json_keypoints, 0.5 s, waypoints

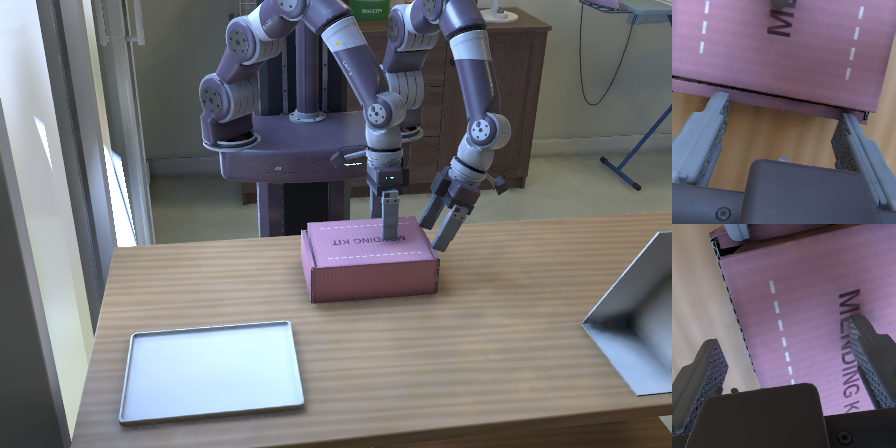R 393 83 850, 14 -1 -99, 99 -2 14, 94. L 431 174 843, -1 -40 -91, -100 2 0, 80. Base. Camera 1639 -242 1514, -87 16 -46, 18 98 1
{"right": {"points": [376.2, 84.1, 968.4, 337.1, 83.9, 841.5, 449.9, 82.1, 857.9]}, "left": {"points": [432.1, 222.2, 952.5, 381.2, 174.5, 842.8, 481.1, 172.9, 842.6]}, "base": [0.0, 0.0, 0.000]}

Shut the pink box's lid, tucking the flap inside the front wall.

{"right": {"points": [340.0, 84.6, 951.2, 303.8, 83.6, 823.4, 416.2, 82.0, 842.4]}, "left": {"points": [431.4, 220.0, 945.6, 380.1, 173.2, 835.6, 480.3, 172.5, 834.8]}, "base": [0.1, 0.1, 0.000]}
